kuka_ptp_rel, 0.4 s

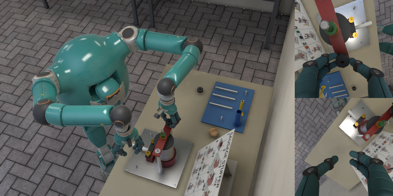R joints 125 48 -91 66 118 -98 -31, 546 -132 351, -1 0 -100, 27 96 0, 27, tips 0 -22 145, 12 22 147, -12 21 147. L joints 97 54 -64 102 -83 97 -101, 461 124 224, 0 0 -100, -99 -17 0, 26, tips 0 20 145, 12 -24 147, -12 -22 147. Torso joints 467. Base. Camera 1176 -390 1463, -55 32 -77, 60 79 -10

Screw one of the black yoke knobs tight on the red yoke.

R: PTP_REL {A1 -0.02, A2 -0.03, A3 -0.01, A4 -0.07, A5 0.00, A6 0.00, A7 -0.05}
R: GRIP(27.3)
L: PTP_REL {A1 -1.73, A2 -0.51, A3 2.40, A4 -0.21, A5 -1.44, A6 1.67, A7 -49.94}
L: GRIP(12.5)
L: SET_thumb({thumb_x 0.0, thumb_y 9.7, thumb_z 3.3})
L: SET_index({index_x 0.0, index_y -8.3, index_z 2.0})
L: SET_middle({middle_x 0.0, middle_y -8.4, middle_z 1.7})
